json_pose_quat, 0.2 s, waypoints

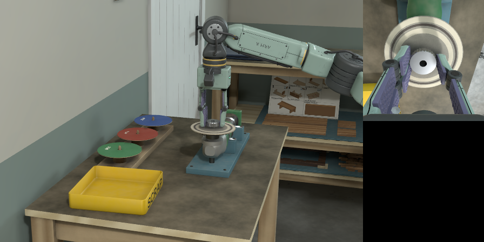R 843 -112 145, 0 -1 -100, -98 -18 0, 38. Base. Camera 291 1323 604, 39 -87 -29, -91 -41 1
{"arm": {"position": [0.843, -0.112, 0.145], "rotation": [0.004, 0.769, -0.639, 0.003], "gripper": 0.038}, "base": [0.000, 0.000, 0.000]}

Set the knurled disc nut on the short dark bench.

{"arm": {"position": [0.844, -0.108, 0.146], "rotation": [0.000, 0.903, -0.430, 0.000], "gripper": 0.029}}
